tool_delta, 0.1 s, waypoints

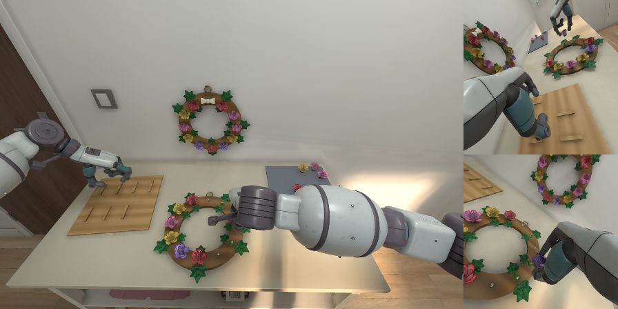R 21 569 376, 0 100 1, -10 -1 99, 21, tips 21 29 153, 22 86 155, 9 54 91. L -439 527 499, 0 100 0, -94 0 -35, 31, tips 24 -23 135, 24 -93 136, 8 -55 93. Base. Head 0 38. Camera 670, 0 62 79, 100 0 0

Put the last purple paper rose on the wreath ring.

R548453501501500495498t500501500i500498500m500500500 L500499500500500501499t500500500i500500500m500500500 B500500500 E501500
